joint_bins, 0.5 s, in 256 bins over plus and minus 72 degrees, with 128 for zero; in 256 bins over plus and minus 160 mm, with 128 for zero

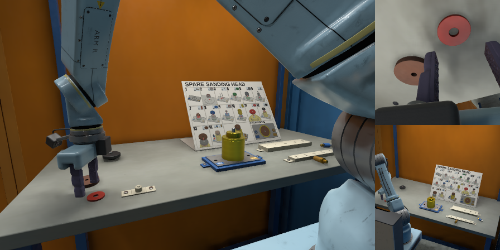R joints -60 40 -22 107 11 44 121, 420 341 35, 0 -1 -100, -95 32 -1, 48. Torso joints 520. Camera -29 265 229, 93 -31 -18, -32 -95 -1

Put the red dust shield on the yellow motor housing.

132 129 133 133 131 118 129 170 128
